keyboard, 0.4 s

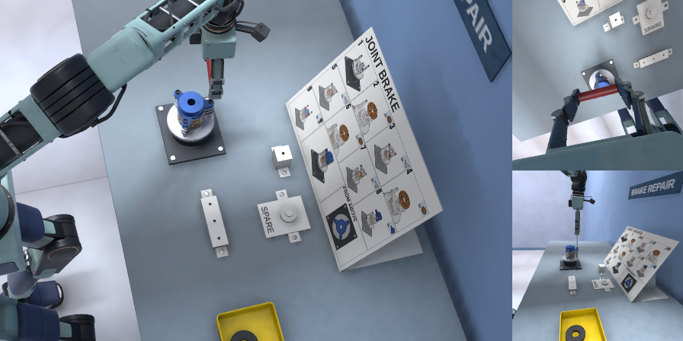R 37 1335 852, -1 100 1, 13 1 -99, 78. Base. Camera 2384, 8 90 43, 100 -9 0

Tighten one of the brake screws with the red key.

> d1 f1 s1 x10
